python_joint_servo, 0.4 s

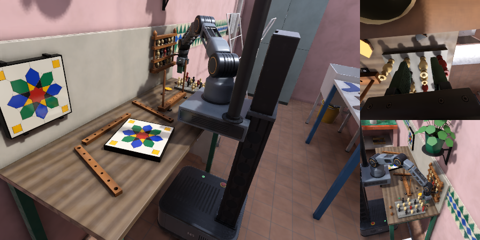R joints 47 58 66 1 55 -53, 460 -429 108, 2 0 -100, 10 -100 1, 40. Torso joints 552. Base. Camera -153 968 561, 33 -80 -50, -90 -43 10
arm.servo_j([0.823, 1.008, 1.151, 0.015, 0.966, -0.929])
arm.gripper.move(0.040)
torso.move(0.552)
base.move(0.000, 0.000, 0.000)

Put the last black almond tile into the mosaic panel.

arm.servo_j([0.826, 1.104, 1.068, 0.048, 0.940, -1.021])
